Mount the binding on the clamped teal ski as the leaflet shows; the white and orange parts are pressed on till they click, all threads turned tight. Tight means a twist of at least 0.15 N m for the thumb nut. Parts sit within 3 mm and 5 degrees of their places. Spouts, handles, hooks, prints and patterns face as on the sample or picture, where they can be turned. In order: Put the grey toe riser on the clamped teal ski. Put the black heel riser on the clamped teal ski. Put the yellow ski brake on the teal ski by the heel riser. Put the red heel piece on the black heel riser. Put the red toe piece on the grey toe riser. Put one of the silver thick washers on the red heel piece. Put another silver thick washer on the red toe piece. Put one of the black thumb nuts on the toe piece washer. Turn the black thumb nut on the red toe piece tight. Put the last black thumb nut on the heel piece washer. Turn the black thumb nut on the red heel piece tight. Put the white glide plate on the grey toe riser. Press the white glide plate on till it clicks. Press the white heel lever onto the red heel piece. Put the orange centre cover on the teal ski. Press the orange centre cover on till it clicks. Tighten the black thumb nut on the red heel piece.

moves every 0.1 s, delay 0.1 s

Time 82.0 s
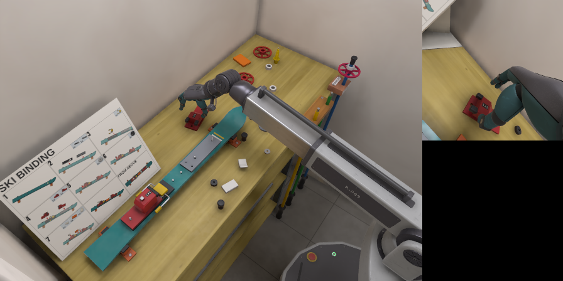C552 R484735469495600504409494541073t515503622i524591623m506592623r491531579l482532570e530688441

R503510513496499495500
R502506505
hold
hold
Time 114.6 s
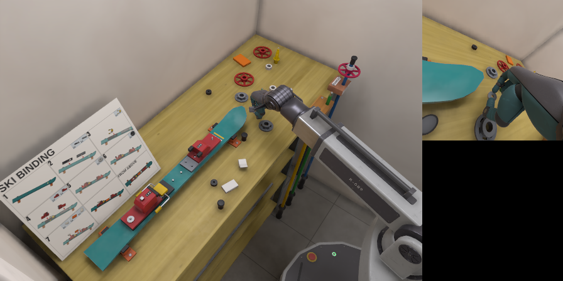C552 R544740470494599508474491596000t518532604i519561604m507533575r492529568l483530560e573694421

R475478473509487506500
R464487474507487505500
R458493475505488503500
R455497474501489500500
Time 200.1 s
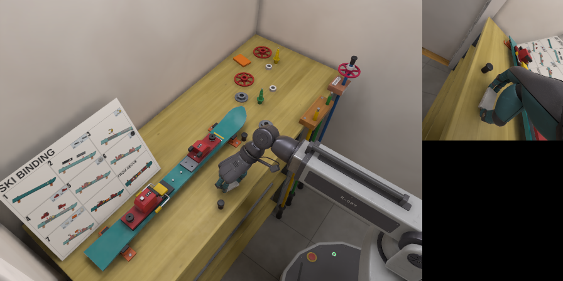C552 R516749395493599512414500448047t516513622i524576623m507576623r491529571l483530561e562700391

R487477505500511501500r500499496l500500498
R484476507501515501500r500500496l500501498
R482475508501517502500
R481475508501517504500r500500496
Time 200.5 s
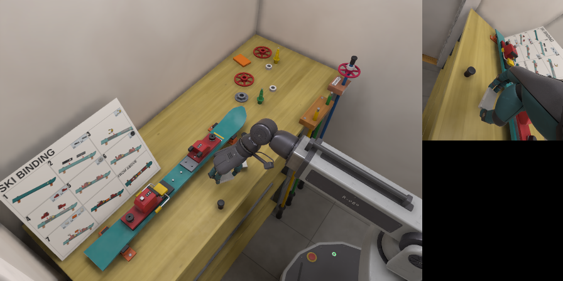C552 R510739397494599514406500465048t516513622i524576623m507575623r492529567l483531557e559693390

R481477509502518506500
R481478509502518506500
R482479508501518506500
R482481508501518506500
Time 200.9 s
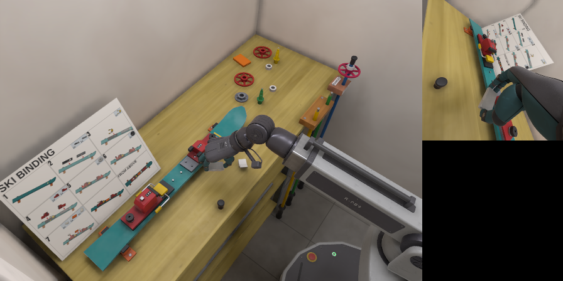C552 R501727401491598518400491495048t516513622i524576623m507575623r492528565l483531556e554684385

R481482508501518506500
R481484509501517507500
R481487508500517507500
R481489509499518506500
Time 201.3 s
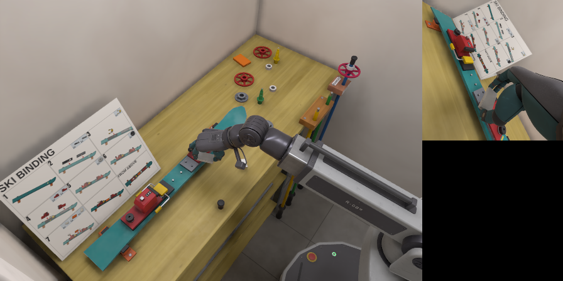C552 R493720405487597521404482521048t516513622i524576623m507575623r492528565l483531556e549681381

R481492509498518504500
R481498509498518502500
R481505509497517500500
R482516509495516497500
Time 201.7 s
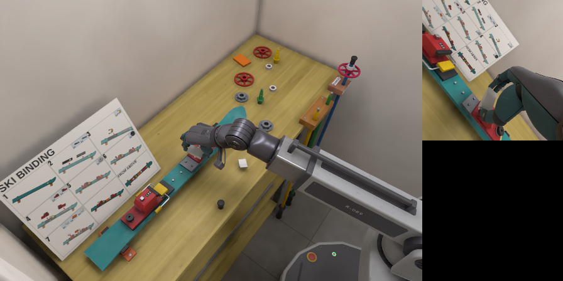C552 R485719409489597521414480546048t516513622i524576623m507575623r492528565l483531556e539680379

R483526508494514494500
R486530506495511492500
R490530505495507490500
R495523503496504492500
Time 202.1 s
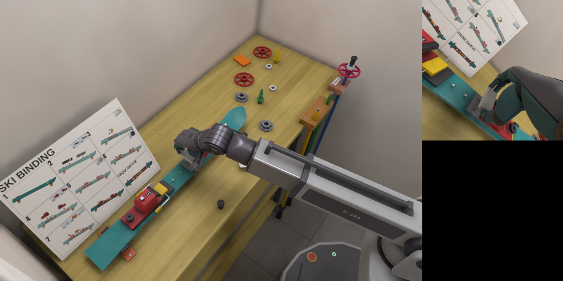C552 R480729411501599515421492561048t516513622i524576623m507575623r492528565l483531556e528684380

R497516501497502494500
R499508500
hold
hold
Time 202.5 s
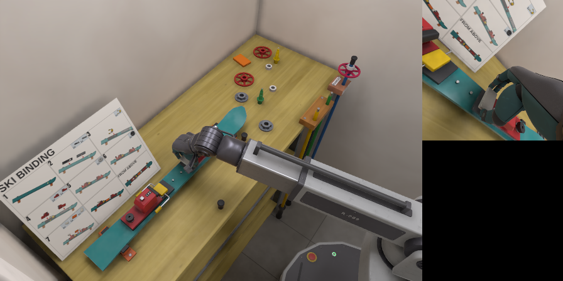C552 R479735411509599511422500563048t516513622i524576623m507575623r492528565l483531556e522688382

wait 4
R500501501500499500500
R501503502500498500500
R501505502499498500500
R500505502
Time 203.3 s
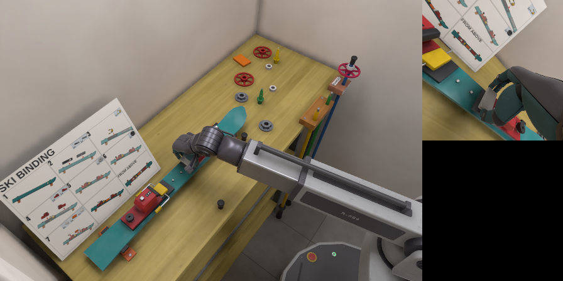C552 R480736412509599511421500561048t516513622i524576623m507575623r492528565l483531556e522689382

R500505501
R500505501
R500505501
R500506501
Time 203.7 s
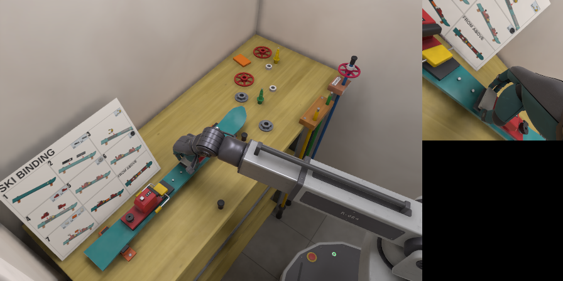C552 R480738412508599510421500561047t516513622i524576623m507575623r492528565l483531556e523690383

R499500501
hold
hold
Rt501515497m499492499
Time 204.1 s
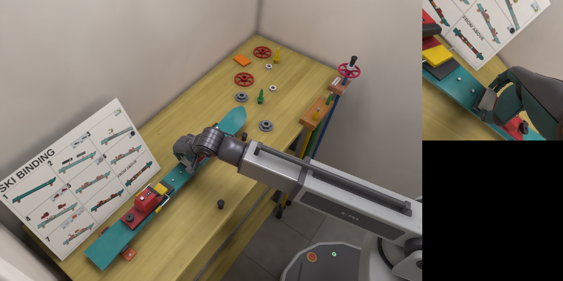C552 R480738412508599510421501561047t515513623i524575623m507575623r492528565l483531556e522690383

hold
hold
hold
hold
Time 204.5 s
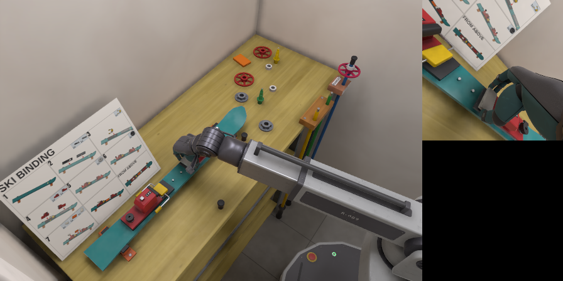C552 R480738412508599510421500561047t515513623i524575623m506575623r492528565l483531556e522690383

R499502501500501500500
R498502501
R498502500
hold
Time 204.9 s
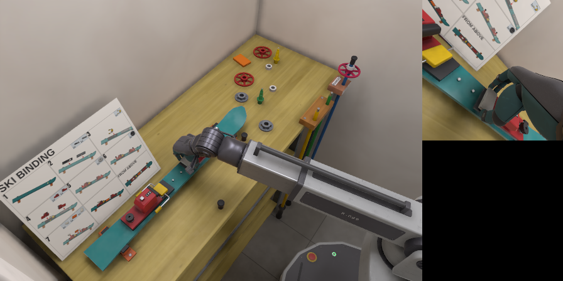C552 R479738412509599510421500562047t515513623i524575623m506575623r492528565l483531556e522690382

R499502500
R500502500
R501502501
R501501502
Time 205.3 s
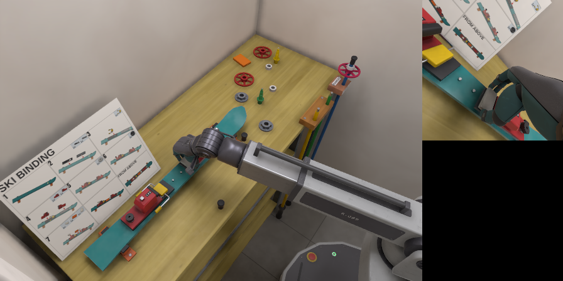C552 R480739411509599510421500562047t515513623i524575623m506575624r492528565l483531556e522691382

hold
R500500502
R499501503
R498501502
Rt498515497
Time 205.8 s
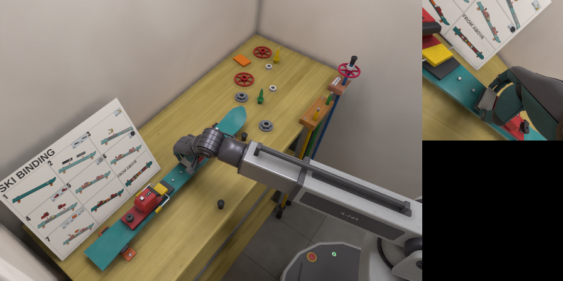C552 R480739412509599510421500562047t517513623i524575623m506575623r492528565l483531556e522691383

R499501501
R499503501
R499504501
R500505501
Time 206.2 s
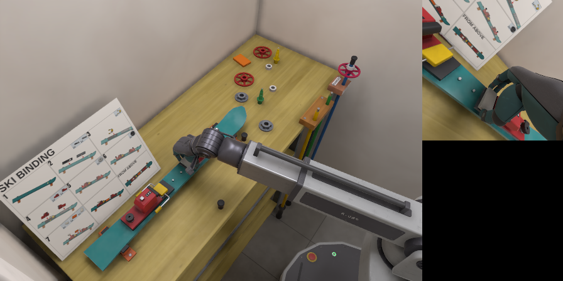C552 R479739412509599510421500562047t516513623i524575623m506575623r492528565l483531556e522691382

R500506501
hold
R499501501
hold
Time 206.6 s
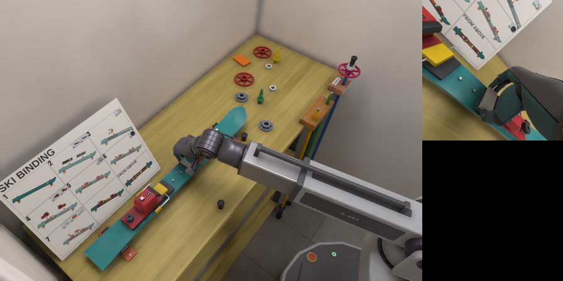C552 R480739411508599510421500562047t515513622i524575623m506575623r492528565l483531556e522691382

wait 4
R500502502t500509499i500495500m500495499
Rt500501500i500499500m500499500r500500499
Rt500499500i500501500m500501500r500500501
Rr499500500
Rt500499500i500501500m500501500r500500499
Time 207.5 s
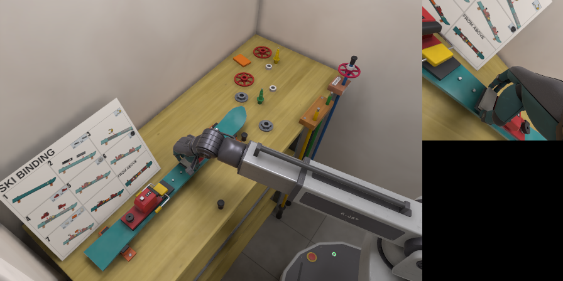C552 R480739412508599510421500562050t515511623i524577623m506576624r492528565l483531556e522691382

R499501501i500501500m500501500r500500499
Rt500496500i500504500m500504500
Rt500494499i500509500m500510500r500500503l500500502
Rt500493499i500509500m500510500r500500505l500499506
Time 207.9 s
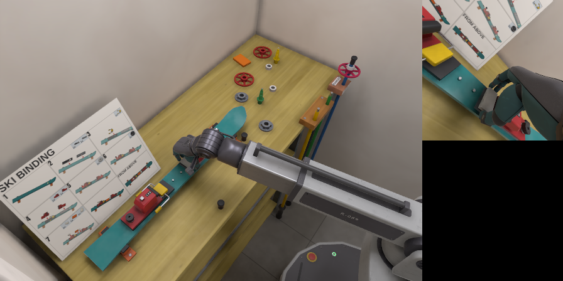C552 R479739412509599510421500562059t515507623i524581623m506581624r492528566l483531557e522691382

Rt500498499m500506499r500502508l499500507
R500499500t500502500r500502507l499501510
Rt500504500r500501503
Rr499501504l500501506
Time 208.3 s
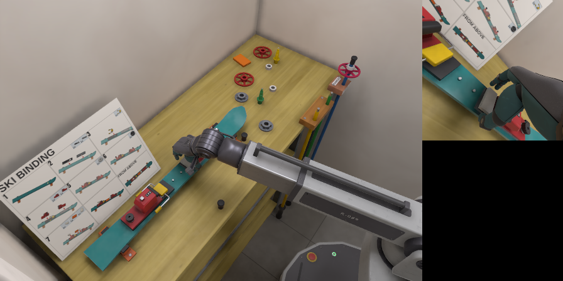C552 R479739412509599510421500562066t515506622i524587623m506587623r492530574l482531566e522691382

hold
hold
R500499501r500501501l500501502
R500497501
R500495501
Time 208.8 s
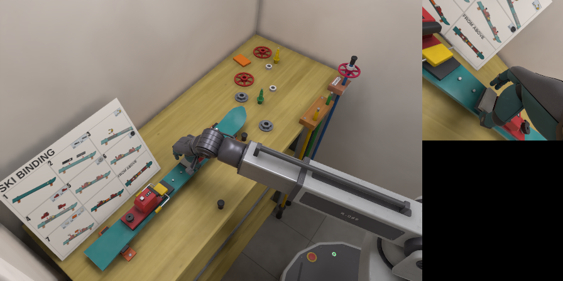C552 R480739412509599510421500562064t515508622i524587623m506587623r491531578l481532570e522691382

R499493501
R499493501500500501500l501500500
R499494502501500502500
R497494504501500505500
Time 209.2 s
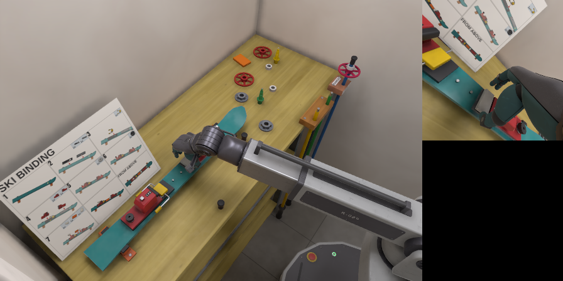C552 R479736412507599511421499562064t515508622i524587623m506587623r491532578l482532570e523688382

R495492506501500508500
R493491507502499511500
R492493509503499513500
R493496509503500512500
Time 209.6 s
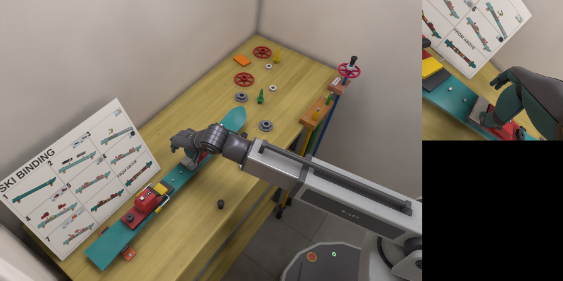C552 R476732414494599513422487561064t515508622i524587623m506587623r491532578l482532570e525688383

R494499507502500511500
R495502505501499508500
R497503503501499505500
hold
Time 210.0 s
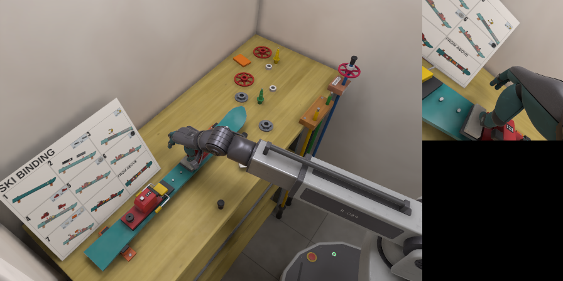C552 R474732417481597516424475560064t515508622i524587623m506587623r491532578l482532570e529692385

R500501501
hold
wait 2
R499502500
R499504500
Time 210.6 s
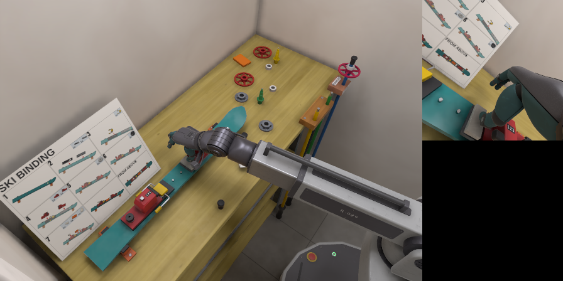C552 R473733417479597516424474560064t515508622i524587623m506587623r491532578l482532570e530693385

R500505501
R500505501
R500506501
R499508501
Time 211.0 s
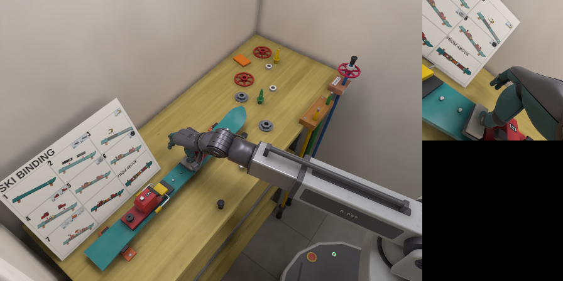C552 R474734417480597516424474560063t515509622i524587623m506587623r491532578l482532570e530694385

R499510501
R498512502t500497501
R498514502
R498515502t499495502
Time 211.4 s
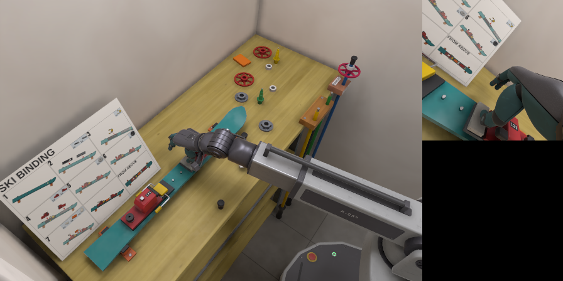C552 R474734416480597515424475560061t515511621i524587623m506587623r491532578l482532570e529695385

R497517503t499494502
R497519504t500492503
R498501502500500500500t500491503
R498501502t500489503
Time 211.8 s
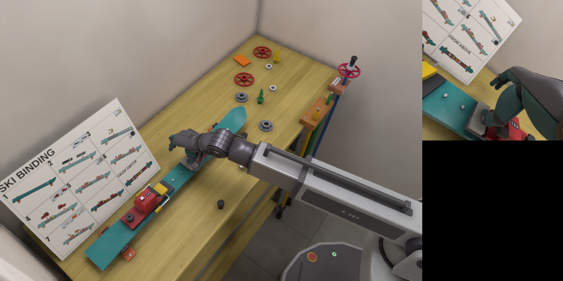C552 R474734416483598513423478560060t515512622i524587623m506587623r491532578l482532570e528694385

Rt500489501
hold
Rt500491500
Rt500491500
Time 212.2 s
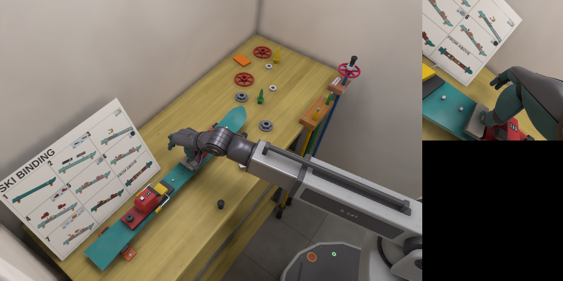C552 R474734417482597513423477560063t515509623i524587623m506587623r491532578l482532570e529693385

R500503500t500499500i500498500m500497500
R501499500t500499499i500499500m500499500
R503492501500499500500t500504499i500498500m500497500r500499498l501500499
R509482502500496499500t501511498i499495500m500495499r500499496l501499496
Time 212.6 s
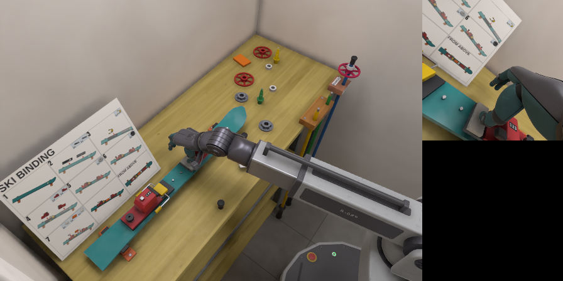C552 R474733416481597514423477560061t515510622i524586623m506585623r491532578l482532570e530692385

R517476502499493499500t501514498i499493500m500493499r500499496l502499496
R526475502498489498500t500498500i500499500m500499500r500500501l500500502
R533479504497486496500t500495501i500501500m500500501
R539488504497484495500t499493501m500502501l500501502
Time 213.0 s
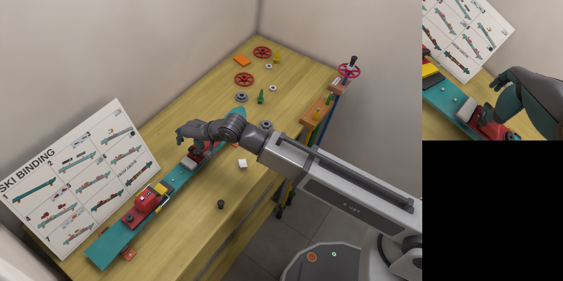C552 R485723417483598509414481548052t515515622i523582623m506581622r491531578l482531569e540683390

R542496504497483494500l500501502
R543503503497482494500l500501501
R543509503497482494500
R543515503498482493500
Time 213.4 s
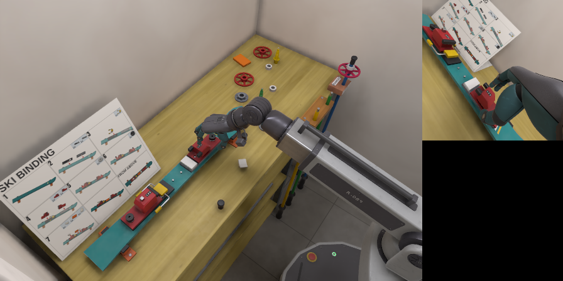C552 R502722418489599502405489528054t515513622i523582623m506582623r491531578l482532570e552681397

R542520503498483493500
R541525503498483493500
R537529503499485494500
R530531502500488495500
